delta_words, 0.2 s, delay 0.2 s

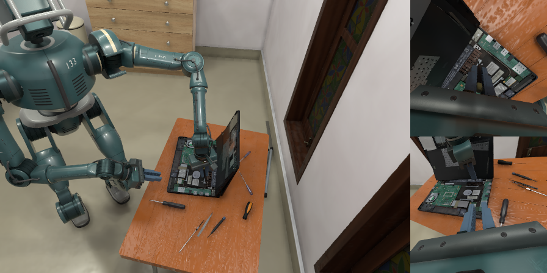R -145 938 689, 85 47 23, 25 2 -97, 14. L 46 990 750, 11 99 -1, -94 10 -32, 9. Base. Camera 1069, 4 71 70, 100 -5 0

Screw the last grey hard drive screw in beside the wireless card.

R right 0 L left 2 up 13 near 1 tipaway 0 close 9 B500500500
